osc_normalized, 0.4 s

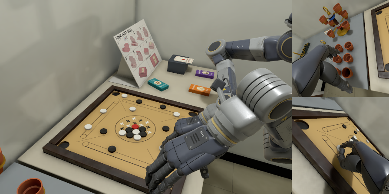R 432 -179 17, 16 -2 -99, 97 -17 16, 0, tips 33 78 95, 29 112 121, 5 41 64, -10 37 59, -22 37 54. L 540 100 227, 0 0 -100, -100 0 0, 96, tips 15 12 123, 21 -106 124, 4 -106 125, -13 -107 122, -28 -104 102. Base. Camera 670 379 614, -15 -83 -54, -99 15 5

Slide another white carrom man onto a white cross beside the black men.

[0.122, -0.397, -0.004, 0.000, 0.000, 0.000, 1.00, 0.000, 0.000, 0.000, -0.002, -0.008, 0.002, 0.000, 0.000, 0.000, 0.000, 0.000, 0.000, 0.000, 0.000, 0.000, 0.000, 0.000, 0.000, 0.000, 0.000, 0.000, -1.00, 0.000, 0.000, 0.000, 0.000, 0.000, 0.000, 0.000, 0.000, 0.000, 0.000, 0.000, 0.000, 0.000, 0.000, 0.000, 0.000, 0.000, 0.000]
